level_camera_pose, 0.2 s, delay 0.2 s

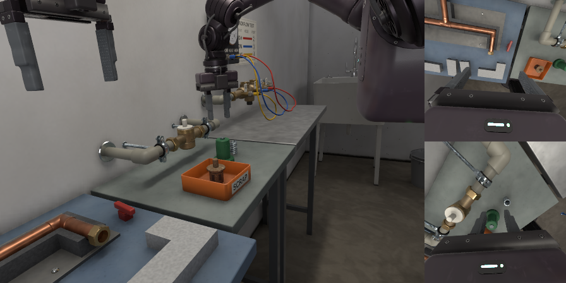R 9 150 774, 0 100 0, 94 0 33, 40. L -186 7 379, 0 100 0, 43 0 90, 110. Base. Camera 278, -2 28 96, 100 7 0
R502537443500600500594500533040 L454502345500600500543500590110 B500500500

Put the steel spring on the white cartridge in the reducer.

R511549446500600500594500533040 L453502345
